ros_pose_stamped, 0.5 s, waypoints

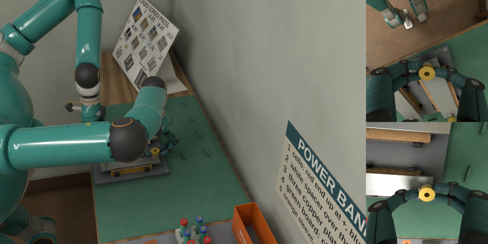R 496 -59 867, 0 0 -100, 99 12 0, 27, tips 0 -23 130, 12 21 131, -12 21 131. L 324 57 865, -1 0 -100, 44 90 0, 18, tips 0 20 129, 12 -16 131, -12 -16 130. Base. Camera 331 -1036 1690, 20 79 -58, 97 -24 1
right_pose: {position: {x: 0.4959, y: -0.0588, z: 0.8666}, orientation: {x: -0.663, y: -0.749, z: 0.000, w: 0.002}}
right_gripper: {position: 0.0269}
right_thumb: {thumb_x: 0.0000, thumb_y: -0.0228, thumb_z: 0.1298}
right_index: {index_x: 0.0115, index_y: 0.0211, index_z: 0.1309}
right_middle: {middle_x: -0.0115, middle_y: 0.0212, middle_z: 0.1312}
left_pose: {position: {x: 0.3238, y: 0.0571, z: 0.8653}, orientation: {x: -0.228, y: -0.974, z: 0.000, w: 0.003}}
left_gripper: {position: 0.0185}
left_thumb: {thumb_x: 0.0000, thumb_y: 0.0200, thumb_z: 0.1292}
left_index: {index_x: 0.0115, index_y: -0.0156, index_z: 0.1311}
left_middle: {middle_x: -0.0115, middle_y: -0.0156, middle_z: 0.1304}
base: {forward: 0.0000, left: 0.0000, turn_left: 0.000}

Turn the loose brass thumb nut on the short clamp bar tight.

right_pose: {position: {x: 0.4963, y: -0.0589, z: 0.8659}, orientation: {x: -0.261, y: -0.965, z: -0.003, w: -0.002}}
right_gripper: {position: 0.0198}
right_thumb: {thumb_x: 0.0000, thumb_y: -0.0221, thumb_z: 0.1290}
right_index: {index_x: 0.0115, index_y: 0.0161, index_z: 0.1309}
right_middle: {middle_x: -0.0115, middle_y: 0.0134, middle_z: 0.1307}
left_pose: {position: {x: 0.3240, y: 0.0573, z: 0.8652}, orientation: {x: -0.227, y: -0.974, z: 0.000, w: 0.003}}
left_gripper: {position: 0.0038}
left_thumb: {thumb_x: 0.0000, thumb_y: 0.0162, thumb_z: 0.1282}
left_index: {index_x: 0.0115, index_y: -0.0135, index_z: 0.1304}
left_middle: {middle_x: -0.0115, middle_y: -0.0121, middle_z: 0.1289}
